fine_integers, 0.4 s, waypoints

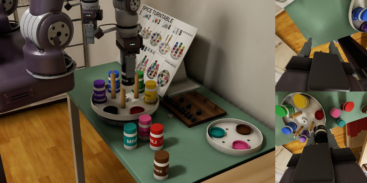R 326 -165 213, 1 -1 -100, -31 -95 1, 41. L 409 198 200, 1 0 -100, -67 -74 0, 60. Base. Camera -275 -1000 704, 53 69 -48, 79 -61 0
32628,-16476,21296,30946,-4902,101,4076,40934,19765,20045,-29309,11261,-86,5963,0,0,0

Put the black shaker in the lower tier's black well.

29839,-13026,20194,31032,-4822,-3,3475,41041,19742,20030,-29312,11386,10,5963,7,0,1
